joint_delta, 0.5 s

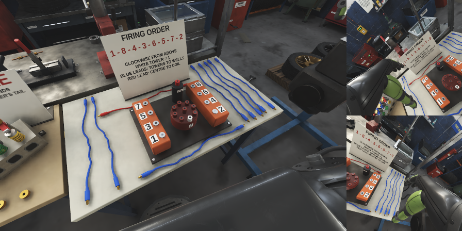R joints 19 111 18 96 110 -86 12, 365 -453 1322, 0 0 -100, 100 0 0, 96, tips 15 -12 123, 21 106 124, 4 106 125, -13 107 122, -28 104 102. L joints 132 8 -79 78 93 -103 72, 425 -34 1370, 0 0 -100, -100 0 0, 96, tips 15 12 123, 21 -106 124, 4 -106 125, -13 -107 122, -28 -104 102. Torso joints 473. Base. Head -19 53. Camera 92 -20 1433, 56 -19 -80, -32 -95 0

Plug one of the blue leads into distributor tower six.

R499501501500501501501500 L500500500499500500499500 B504392536
